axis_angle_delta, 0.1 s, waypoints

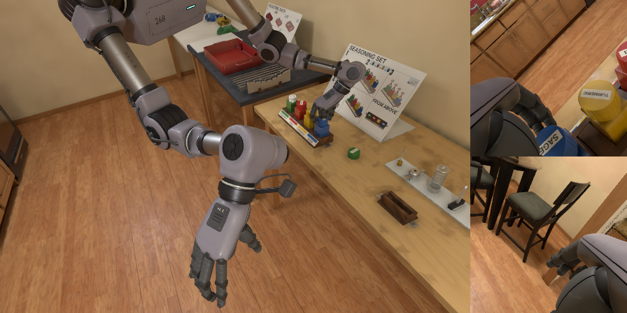R 576 -420 323, 13 -4 -99, -2 -100 3, 96, tips 15 -12 123, 26 105 124, 5 106 125, -16 106 122, -40 102 103. L 382 383 110, 0 0 -100, 71 71 0, 41, tips 14 -18 124, 23 -74 125, 5 -74 125, -12 -43 56, -28 -40 51. Base. Camera 778 -589 809, -53 55 -64, 79 60 -13

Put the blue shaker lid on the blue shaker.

right position: 0.0 0.0 0.1
left position: 0.0 0.0 0.1; rotation: 0.00 0.00 1.00 18.5; gripper: 4.7; thumb: 0.1 0.4 0.0; index: 0.0 -0.4 0.0; middle: 0.0 -0.4 0.0; ring: 0.0 0.1 0.0; little: 0.0 0.1 0.1
base: 0.0 0.0 0.0
